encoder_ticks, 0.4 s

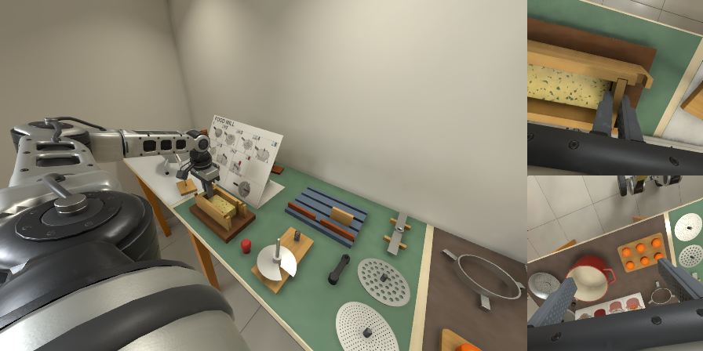R joints 10 130 22 108 -40 103 -151, 282 -322 432, 0 0 -100, 0 100 0, 110. L joints 79 100 -96 91 91 -73 -2, 288 584 76, 0 1 -100, -13 99 1, 9. Torso joints 472. Base. Head 48 34. Camera 99 65 501, 55 62 -56, 74 -67 0
2164,3531,2300,3281,1592,3219,329,110,2945,3185,958,3082,3087,1218,2029,9,472,0,0,2048,2594,2435

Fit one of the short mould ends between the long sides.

2164,3530,2300,3280,1592,3219,328,110,2945,3187,955,3084,3091,1225,2026,24,471,0,0,2048,2593,2435
